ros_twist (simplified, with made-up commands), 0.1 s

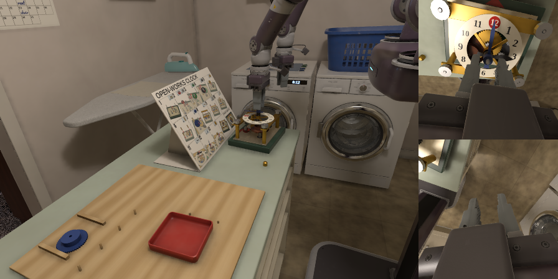R 453 -279 183, 0 0 -100, 59 -81 0, 29. L 491 -68 148, 1 0 -100, -6 -100 0, 27. Base. Camera 207 851 478, 44 -78 -44, -89 -46 -6

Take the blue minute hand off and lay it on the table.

right_twist: {linear: {x: 0.000, y: 0.000, z: 0.000}, angular: {x: 0.00, y: 0.00, z: 0.00}}
right_gripper: {position: 0.029}
left_twist: {linear: {x: 0.001, y: -0.001, z: -0.052}, angular: {x: 0.00, y: 0.00, z: 0.00}}
left_gripper: {position: 0.027}
cmd_vel: {linear: {x: 0.000, y: 0.000}, angular: {z: 0.00}}
